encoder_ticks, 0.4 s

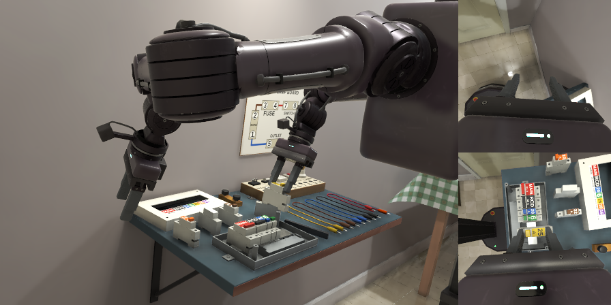R joints 76 44 -90 114 -61 -4 -114, 405 -31 152, 0 43 -90, 100 0 0, 43. L joints 26 79 -33 114 -75 -27 4, 446 406 157, 30 14 -94, 90 -36 23, 63. Torso joints 793. Base. Camera -228 791 458, 70 -68 -22, -67 -73 12
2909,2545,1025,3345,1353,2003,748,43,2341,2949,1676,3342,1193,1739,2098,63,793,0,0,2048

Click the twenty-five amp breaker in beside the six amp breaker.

2894,2530,1016,3360,1370,1976,765,30,2340,2948,1675,3342,1194,1738,2098,63,794,0,0,2048
